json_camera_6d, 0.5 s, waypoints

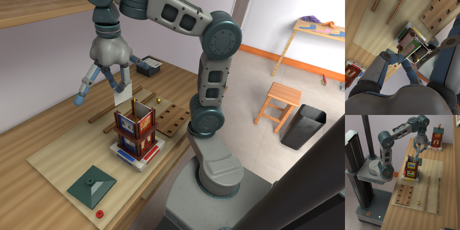R -171 -87 569, -8 72 69, 79 47 -40, 0, tips 0 -9 157, 129 0 133, 0 8 157, -126 0 136. Base. Camera 655, 8 -72 -68
{"arm": {"position": [-0.171, -0.087, 0.569], "rotation": [0.611, -0.511, 0.604, 0.788, 0.469, -0.400], "gripper": 0.000, "thumb": [0.000, -0.009, 0.157], "index": [0.129, 0.000, 0.133], "middle": [0.000, 0.008, 0.157], "ring": [-0.126, 0.000, 0.136]}, "base": [0.000, 0.000, 0.000]}

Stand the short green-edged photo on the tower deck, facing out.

{"arm": {"position": [-0.167, -0.075, 0.572], "rotation": [0.547, -0.545, 0.636, 0.833, 0.426, -0.352], "gripper": 0.000, "thumb": [0.000, -0.003, 0.154], "index": [0.129, 0.000, 0.133], "middle": [0.000, -0.001, 0.152], "ring": [-0.126, 0.000, 0.136]}, "base": [0.000, 0.000, 0.000]}
